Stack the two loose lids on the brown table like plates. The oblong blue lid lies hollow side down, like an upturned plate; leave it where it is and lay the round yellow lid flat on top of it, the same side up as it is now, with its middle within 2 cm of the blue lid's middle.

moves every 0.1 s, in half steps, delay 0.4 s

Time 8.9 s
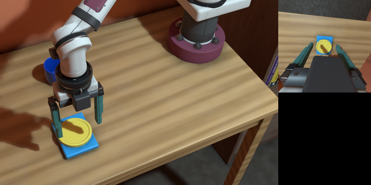C549 R475679380500600500410500456080

hold
hold
hold
hold
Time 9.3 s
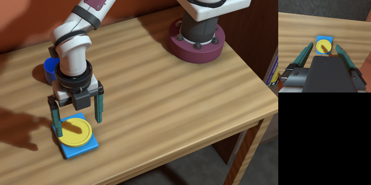C549 R475679379500600500410500456080

hold
hold
hold
hold
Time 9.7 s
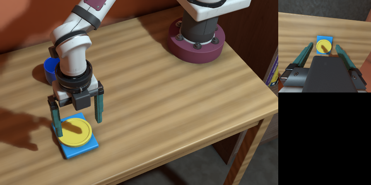C549 R475679379500600500410500456080

done
